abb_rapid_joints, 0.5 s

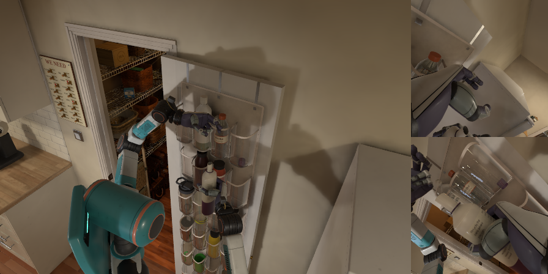R joints 60 14 -47 115 81 -41 86, 354 199 1622, -58 81 3, 81 58 -1, 45, tips 15 16 121, 21 87 123, 4 66 123, -13 72 120, -29 92 103. L joints 142 77 -84 111 112 -56 97, 384 218 1848, 27 -94 -20, -96 -28 0, 47, tips 15 -17 122, 24 -80 123, 6 -79 123, -8 -31 78, -18 -32 70. Torso joints 751. Camera 87 -592 2395, 26 79 -55, 95 -30 2
T_ROB_R: MoveAbsJ [60.4,14.0,-47.2,115.4,80.7,-40.6,85.5], vmax, fine, tool0;
T_ROB_R: g_MoveTo 45.4;
T_ROB_R: Set_thumb [15.4,16.0,121.2];
T_ROB_R: Set_index [21.4,86.5,123.2];
T_ROB_R: Set_middle [3.8,66.4,123.0];
T_ROB_R: Set_ring [-12.5,72.4,119.8];
T_ROB_R: Set_little [-28.9,92.3,103.1];
T_ROB_L: MoveAbsJ [141.7,77.2,-83.8,111.4,111.7,-56.0,96.9], vmax, fine, tool0;
T_ROB_L: g_MoveTo 47.3;
T_ROB_L: Set_thumb [15.1,-17.0,122.4];
T_ROB_L: Set_index [23.9,-80.0,123.1];
T_ROB_L: Set_middle [6.1,-78.6,122.7];
T_ROB_L: Set_ring [-8.3,-31.5,77.6];
T_ROB_L: Set_little [-18.3,-31.9,69.8];
Set_torso [750.8];

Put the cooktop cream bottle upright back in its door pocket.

T_ROB_R: MoveAbsJ [70.6,11.9,-49.4,112.0,82.8,-38.7,91.2], vmax, fine, tool0;
T_ROB_R: g_MoveTo 30.1;
T_ROB_R: Set_thumb [16.3,44.2,115.9];
T_ROB_R: Set_index [20.7,67.1,123.2];
T_ROB_R: Set_middle [4.4,54.4,119.0];
T_ROB_R: Set_ring [-12.4,69.0,119.4];
T_ROB_R: Set_little [-28.4,91.6,103.5];
T_ROB_L: MoveAbsJ [135.7,96.3,-86.3,126.4,120.3,-41.2,90.0], vmax, fine, tool0;
T_ROB_L: g_MoveTo 49.8;
T_ROB_L: Set_thumb [15.2,-14.8,122.1];
T_ROB_L: Set_index [23.8,-80.7,123.1];
T_ROB_L: Set_middle [6.1,-80.0,122.7];
T_ROB_L: Set_ring [-8.5,-31.5,78.3];
T_ROB_L: Set_little [-18.1,-32.4,70.4];
